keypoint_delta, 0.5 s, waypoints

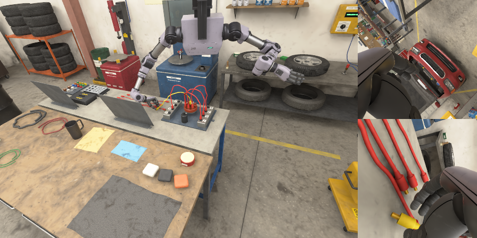R -291 979 1464, 56 80 -22, 41 -4 91, 30, tips 15 25 124, 22 69 126, 5 69 126, -11 40 66, -27 38 60. L 696 573 1106, 97 18 16, -10 -30 95, 96, tips 15 12 123, 26 -105 124, 5 -106 125, -16 -106 122, -40 -102 103. Base. Camera 1019, -5 61 79, 100 8 0

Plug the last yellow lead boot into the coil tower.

R505512497498500501498501501t500500500i500500500m500500500r500500500l500500500 L500500500 B500500500
